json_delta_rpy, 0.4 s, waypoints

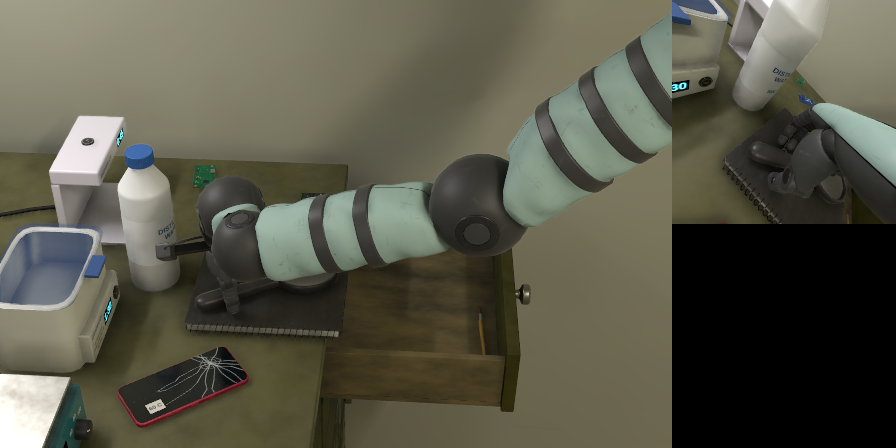R 553 -232 889, -4 -1 -100, 24 -97 0, 42, tips 15 18 125, 23 74 125, 5 76 125, -11 40 65, -27 37 58. Camera 321 820 1774, 7 -80 -59, -100 -8 -1

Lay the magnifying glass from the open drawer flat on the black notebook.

{"arm": {"position": {"x": -0.1, "y": 0.0, "z": 11.9}, "rotation": {"roll": 0.0, "pitch": 0.1, "yaw": 0.7}, "thumb": {"thumb_x": 0.1, "thumb_y": -0.6, "thumb_z": -0.2}, "index": {"index_x": -0.1, "index_y": 1.4, "index_z": -0.1}, "middle": {"middle_x": 0.0, "middle_y": 0.1, "middle_z": 0.0}, "ring": {"ring_x": -0.1, "ring_y": 0.4, "ring_z": 0.3}, "little": {"little_x": -0.1, "little_y": 0.1, "little_z": 0.8}}}
